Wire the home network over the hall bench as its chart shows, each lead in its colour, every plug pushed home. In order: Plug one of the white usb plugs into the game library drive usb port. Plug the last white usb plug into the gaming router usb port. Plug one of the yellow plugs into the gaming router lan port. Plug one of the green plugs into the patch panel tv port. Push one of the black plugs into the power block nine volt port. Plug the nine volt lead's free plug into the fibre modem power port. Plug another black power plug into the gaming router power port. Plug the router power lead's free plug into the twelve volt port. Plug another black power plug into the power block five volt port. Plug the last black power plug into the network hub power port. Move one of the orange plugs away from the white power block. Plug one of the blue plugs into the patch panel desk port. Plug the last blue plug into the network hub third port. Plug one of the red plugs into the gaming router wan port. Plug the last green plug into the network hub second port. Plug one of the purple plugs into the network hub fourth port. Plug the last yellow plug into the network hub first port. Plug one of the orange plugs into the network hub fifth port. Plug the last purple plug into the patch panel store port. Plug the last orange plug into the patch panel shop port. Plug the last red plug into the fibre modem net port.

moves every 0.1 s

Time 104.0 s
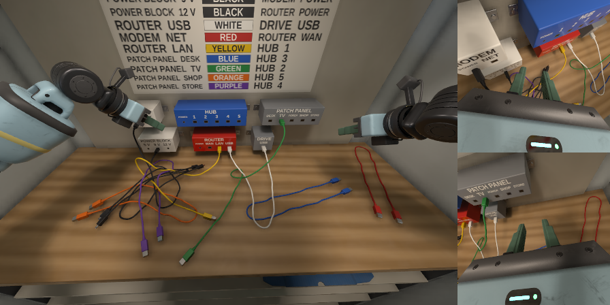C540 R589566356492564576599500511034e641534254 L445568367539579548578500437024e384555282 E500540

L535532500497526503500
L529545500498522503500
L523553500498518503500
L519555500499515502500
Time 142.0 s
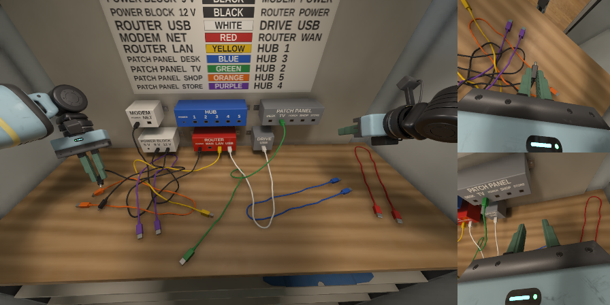C540 R589566356492564576599500511034e641534254 L408588327526584453412500452011e380536279 E500540

L504479508506469504500e483488479
L504485507504469504500
L504490508503468503500
L503494508502468502500
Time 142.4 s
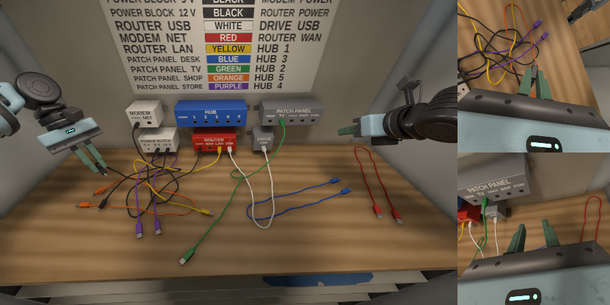C540 R589566356492564576599500511034e641534254 L410582331537589474444500417011e374533271 E500540

L502494508502468502500
L502495507501469503500e488496482
L502495507500469502500e490496484
L502495508500468501500e492498485
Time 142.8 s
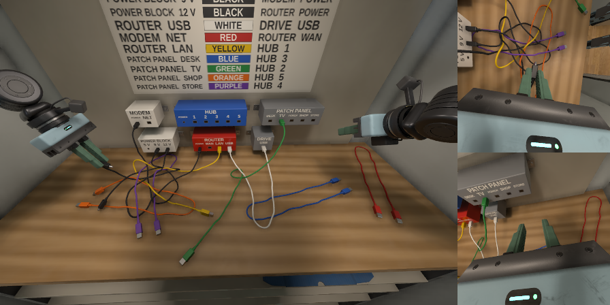C540 R588566356492564576599500511034e641534254 L412579334542591497493500400011e369532263 E500540

L502495508500468499500e491499484
L501495507500468498500e491499483
L501494507501468497500
L501495507501469497500
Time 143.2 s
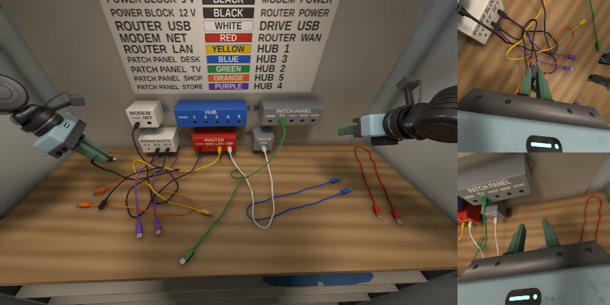C540 R589566356492564576599500511034e641534254 L413578337541590516535500406011e365532257 E500540

L501495507501469497500
L500496508502468497500
L500501508504468496500
L500506507505469495500e495501487
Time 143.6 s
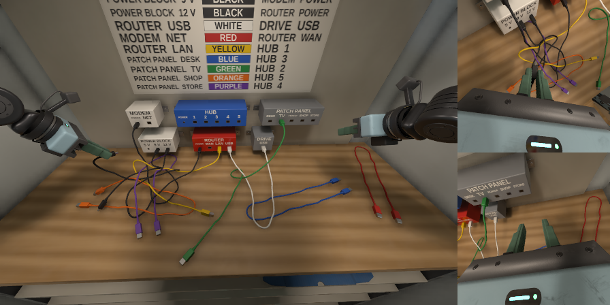C540 R589566356492564576599500511034e641534254 L413577341532586540577501437011e362533252 E500540

L500510507506470494500
L499511507507470495500
L499512506508470496500
L499514508508470497500
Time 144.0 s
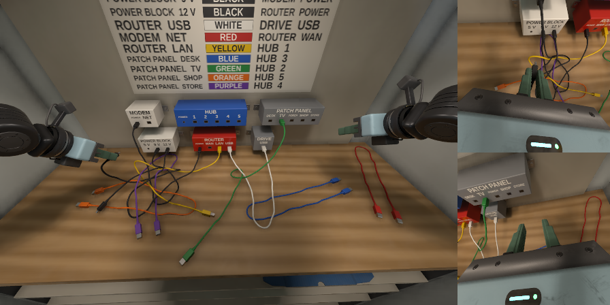C540 R588565356492564576599500511034e641534254 L413582344514579560597500476011e361534249 E500540

L499519518508474498500
L499525528506480499500
L499529536503488499500e517500534
L500529538e519501534
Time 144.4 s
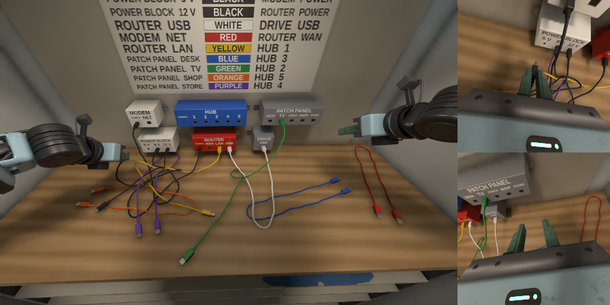C540 R589566356492564576599500511034e641534254 L412591354500575567600500500011e366535259 E500540

L503526535e518504530
L505523530e517505526
L511517523
L515513515
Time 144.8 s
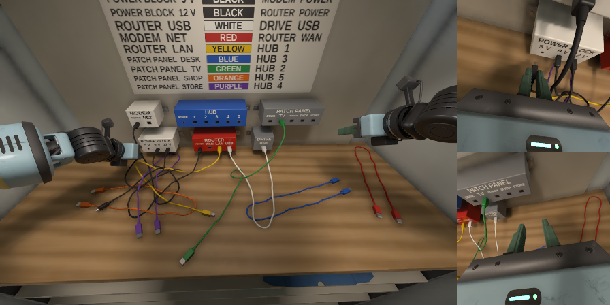C540 R589566356492564576599500511034e641534254 L414601368499574567600500501011e373537271 E500540

L515509509
L512505505
L507503502
L503501501
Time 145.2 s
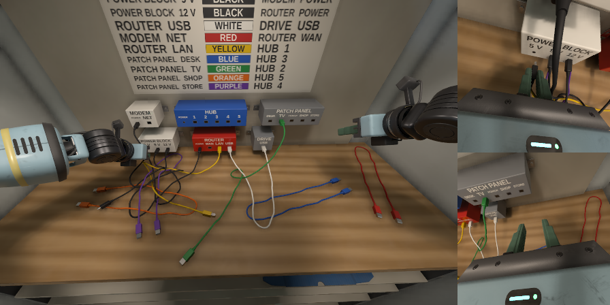C540 R589566356492564576599500511034e641534254 L419604370499574567600500501011e377538276 E500540

hold
hold
hold
L500500501501500500500
L498500503
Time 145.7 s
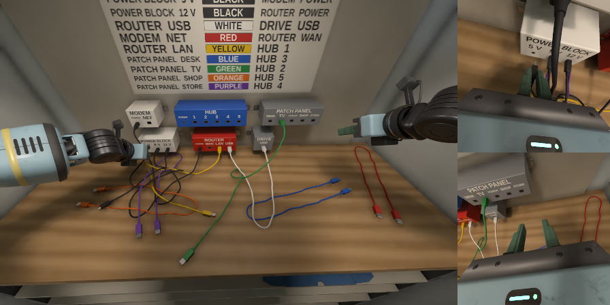C540 R589566356492564576599500511034e641534254 L419604371499574567600500501011e377538276 E500540

L497500505502500500500
L497500506503500500500
L498500506
L498500506502500500500
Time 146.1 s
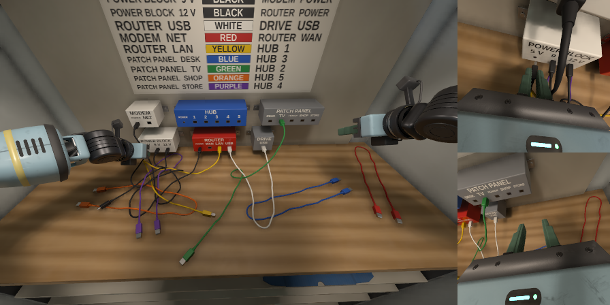C540 R589566356492564576599500511034e641534254 L418603373499572570600500501011e377539276 E500540

L498500506
L498500505501500500500
L499500506
L500500506
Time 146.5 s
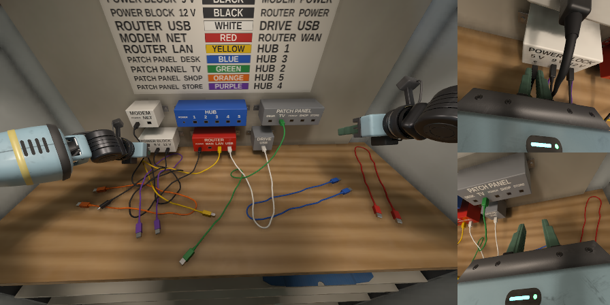C540 R589566356492564576599500511034e641534254 L417604375499571571600500501011e378540277 E500540

L500500506
L501500508
L501500509
L501500509
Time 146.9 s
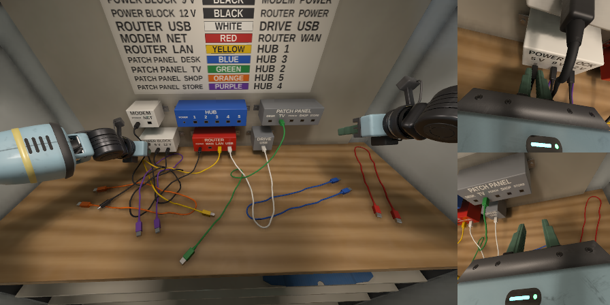C540 R589566356492564576599500511034e641534255 L417604377499571570600501501011e379540278 E500540

L501500511
L501500513501501499500
L501500513
L500501502500500500500
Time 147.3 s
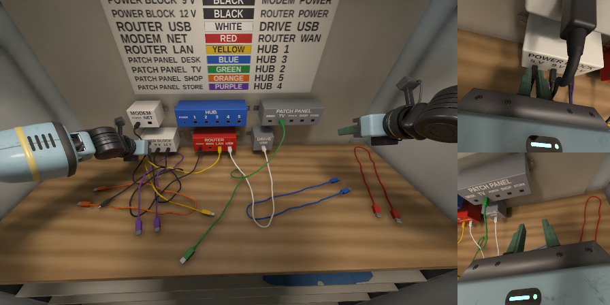C540 R589566357492564576599500511034e641535255 L417604379499571570600500501011e380540279 E500540

hold
L501501502
hold
hold
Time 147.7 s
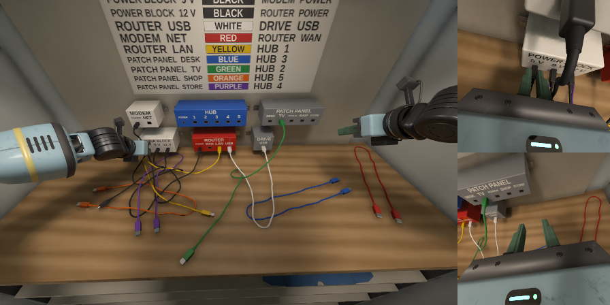C540 R589566356492564576599500511034e641534254 L417604378499571571600501501011e379540278 E500540

hold
L500501501500500500500
hold
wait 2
L500500500500500500500
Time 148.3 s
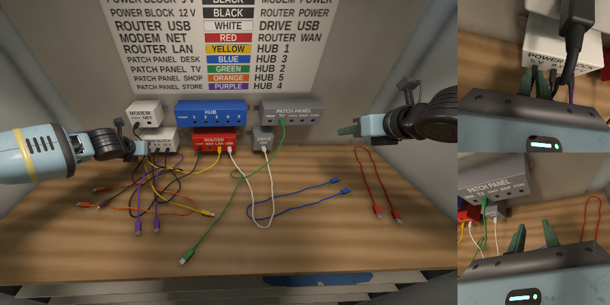C540 R589566356492564576599500511034e641534254 L417604378499570571600501501011e379541278 E500540

hold
hold
hold
L500500500499500500512
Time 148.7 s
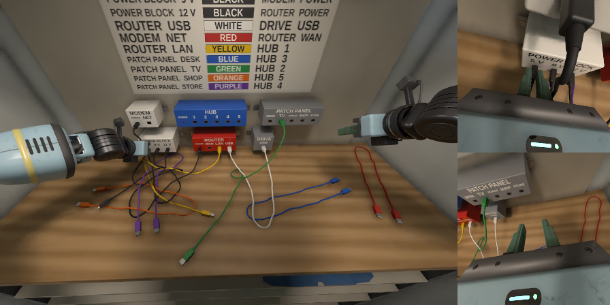C540 R589566356492564576599500511034e641534254 L417604377499570571600501501012e379541278 E500540

hold
L500500501500500500500
hold
L500500500
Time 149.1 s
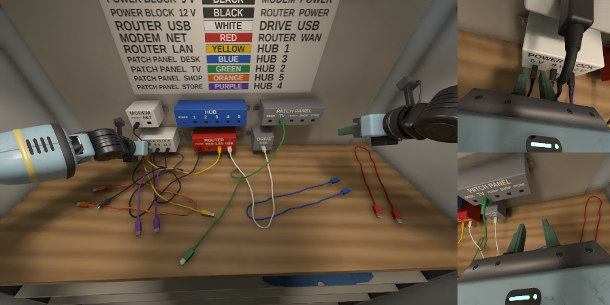C540 R589566356492564576599500511034e641534254 L417604378498570571600501501023e379541278 E500540

L500493494499500499500
L501484486
L500473475
L499465466
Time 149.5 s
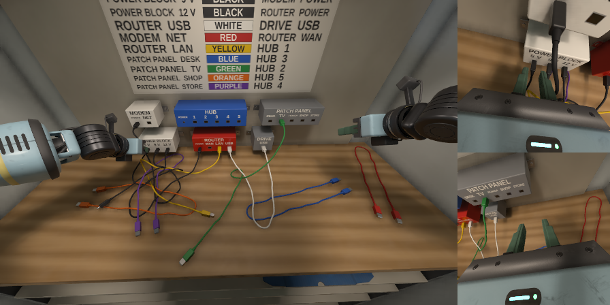C540 R589566356492564576599500511034e641534254 L417595370499570571600500501023e375538273 E500540

L499458460499499500500e480484471
L499456457498497500477e482482471
L496460462493488499500
L493467472488478498500
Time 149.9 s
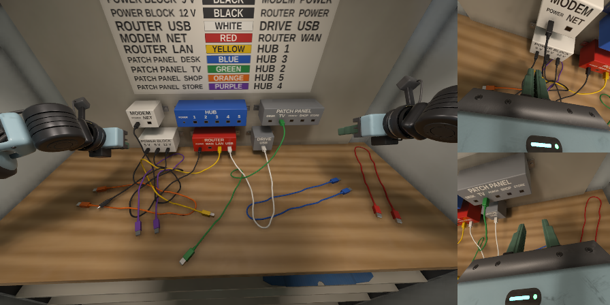C540 R589566356492564576599500511034e641534254 L416578353492575566599499514000e368531262 E500540

L493477482486472497500
L493484488486470496500
L493491490487469495500e519482519
L494494491489468494500
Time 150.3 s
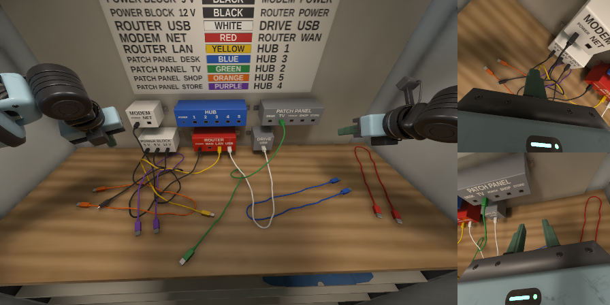C540 R589566356492564576599500511034e641534254 L413572348473586543584499555000e374524269 E500540

L494499491492468495500
L494504491495468496500
L494506492497467497500e514497514
L494506492498467498500e513496512
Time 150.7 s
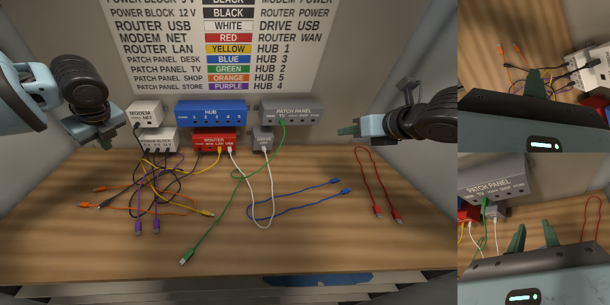C540 R589566356492564576599500511034e641534254 L410573344463590521548500588000e380521275 E500540

L494506491499467499500e512497511
L494507491500467500500
L495510492500467502500
L495515492499467503500
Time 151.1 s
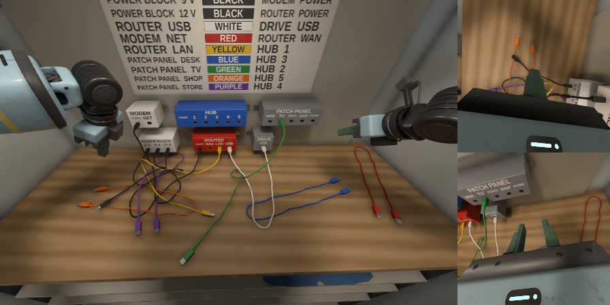C540 R589566357492564576599500511034e641535254 L408577341456590500500500600000e385522280 E500540

L495524491499467504500
L495534491499467504500
L495545490498467505500e511521514
L495552490497468505500e512524514
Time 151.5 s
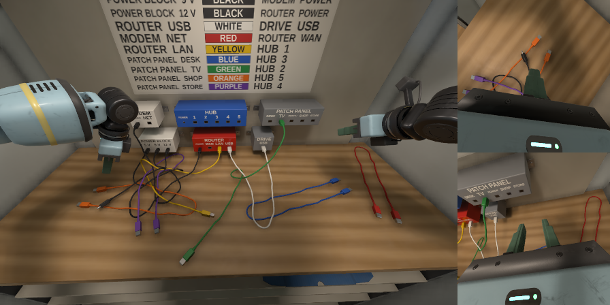C540 R588566356492564576599500511034e641534254 L406592336455586476453500588000e390529286 E500540

L494551490498474504500e507526510
L493544489499481502534e501524505
L491534489499490501500e497516500
L490523491e494510497
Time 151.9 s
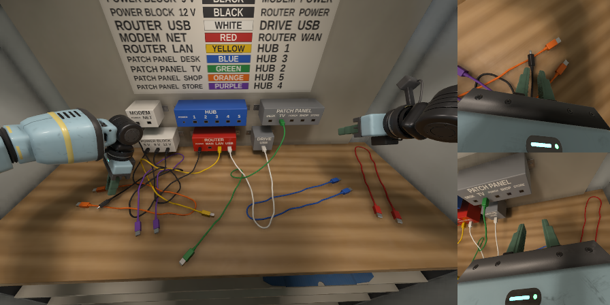C540 R589566356492564576599500511034e641534254 L403609332460584464433500574025e391538288 E500540

L494514495
L498506498500500500500
hold
hold
hold
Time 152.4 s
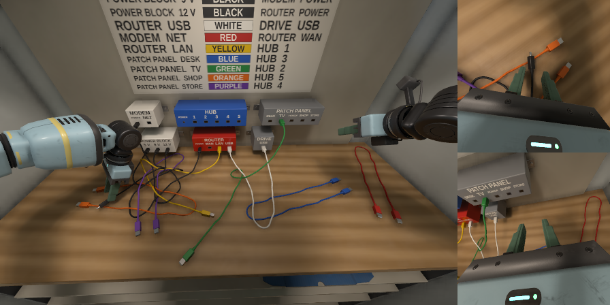C540 R589566356492564576599500511034e641534254 L401612331460584464433500574034e390540288 E500540

L497500495500500500494
L495501490500500500493
L495504491
L496507495
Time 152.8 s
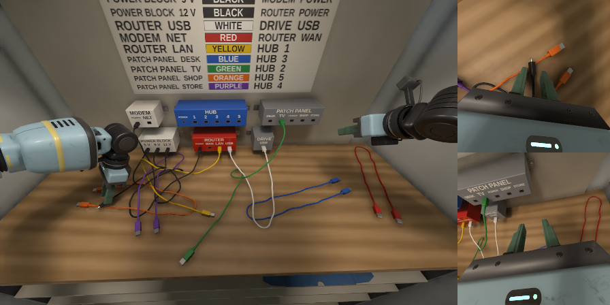C540 R589566356492564576599500511034e641534254 L400613328460584464433500574027e388540286 E500540

L497507497
L499505499
hold
L500501500
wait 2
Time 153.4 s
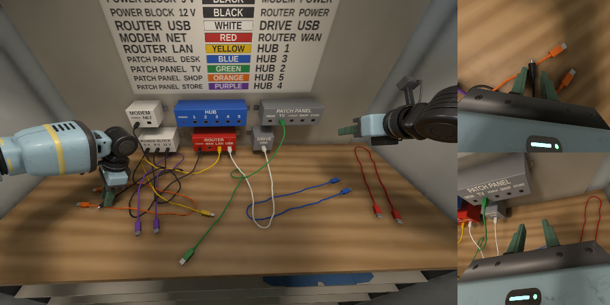C540 R589566356492564576599500511034e641534254 L399615327460584464433500574027e387541285 E500540

L500500500500500500473
hold
hold
hold
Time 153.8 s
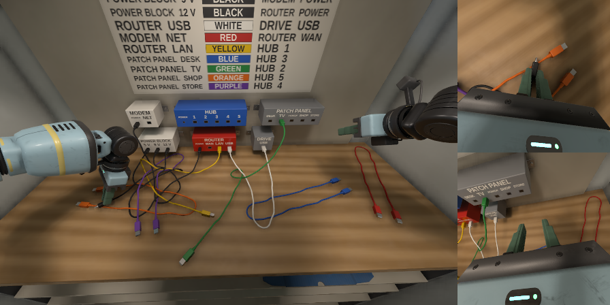C540 R589566356492564576599500511034e641534254 L399615327460584464433500574011e387541285 E500540

hold
hold
hold
L500500500500500500510
L500500500500500500508
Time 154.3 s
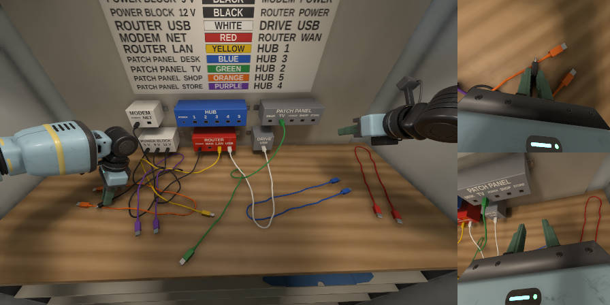C540 R589566356492564576599500511034e641534254 L399615327460584464433500574020e387541285 E500540

hold
hold
L499501499
L496502497
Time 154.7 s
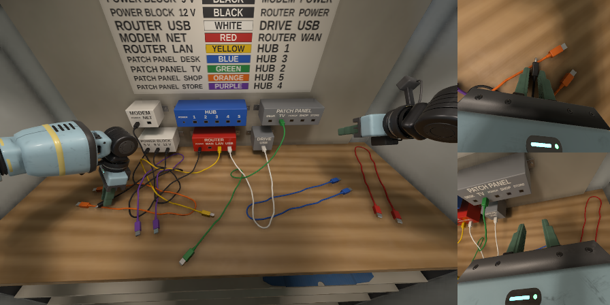C540 R589566356492564576599500511034e641534254 L399615327460584464433500574019e387541285 E500540

L495503495
L495503496
L496503497
hold
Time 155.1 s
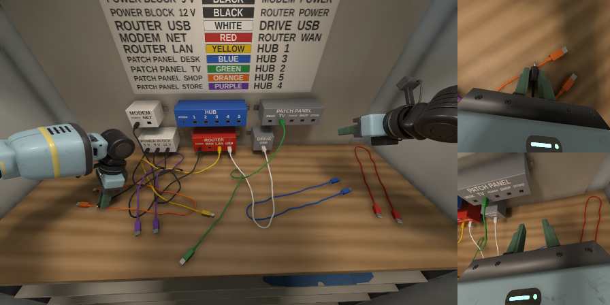C540 R588566356492564576599500511034e641534254 L397616325460584464433500574019e385541284 E500540

hold
hold
hold
L499501500500500500481
